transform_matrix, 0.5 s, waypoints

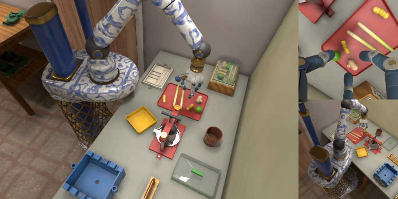R 516 3 153, -2 -1 -100, -6 100 -1, 49, tips 0 -36 147, 27 16 147, -27 16 147. Base. Camera 446 -669 882, -13 61 -78, 98 21 0
matrix: -0.998 -0.060 -0.018 0.516 -0.060 0.998 -0.008 0.003 0.018 -0.007 -1.000 0.153; gripper: 0.049; thumb: 0.000 -0.036 0.147; index: 0.027 0.016 0.147; middle: -0.027 0.016 0.147
base: 0.000 0.000 0.000

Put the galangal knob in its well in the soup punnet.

matrix: -0.997 -0.079 -0.001 0.589 -0.079 0.997 -0.004 0.063 0.001 -0.004 -1.000 0.084; gripper: 0.046; thumb: 0.000 -0.031 0.147
